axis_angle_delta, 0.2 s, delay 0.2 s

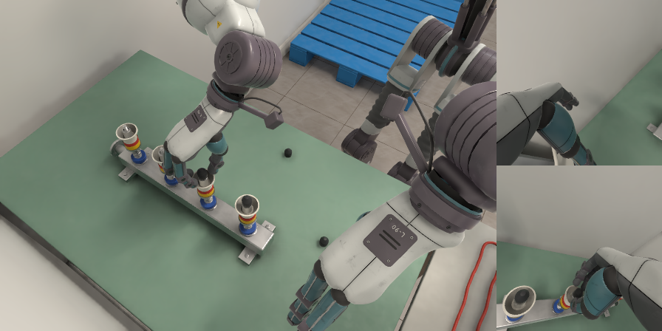R 730 -94 187, 0 -2 -100, 96 -27 0, 26, tips 21 33 153, 34 79 155, 9 80 155. L 730 242 322, 0 0 -100, -100 0 0, 119, tips 21 13 152, 30 -130 154, 6 -130 154. Base. Camera 900 271 794, -35 -43 -83, -77 64 -2

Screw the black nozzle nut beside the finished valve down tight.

right position: -0.1 0.0 0.0; rotation: 0.01 0.01 1.00 41.0; gripper: 2.2; thumb: 0.0 0.4 0.0; index: 0.0 0.0 0.0; middle: 0.0 0.0 0.0
left position: 0.0 0.0 0.1; rotation: 0.91 -0.02 -0.40 0.1
base: 0.0 0.0 0.0
